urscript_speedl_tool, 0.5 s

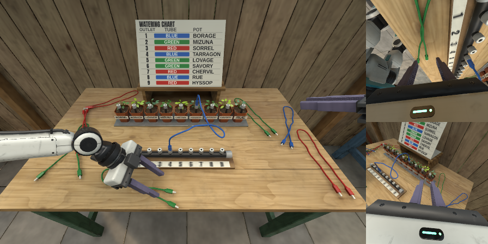R 380 288 363, -45 56 70, 84 0 54, 24. L -88 514 215, 58 81 -8, 13 0 99, 62. Base. Head 0 45. Camera 575, 0 71 70, 100 0 0

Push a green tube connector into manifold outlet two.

speedl(in_tool([0.000, 0.000, 0.000, 0.00, 0.00, 0.00]), a=5) # right
rq_move(206) # right
speedl(in_tool([-0.009, -0.001, 0.086, 0.06, 0.00, 0.08]), a=5) # left
rq_move(197) # left
set_base([0.000, 0.000, 0.000])
set_head([0.00, 0.00])
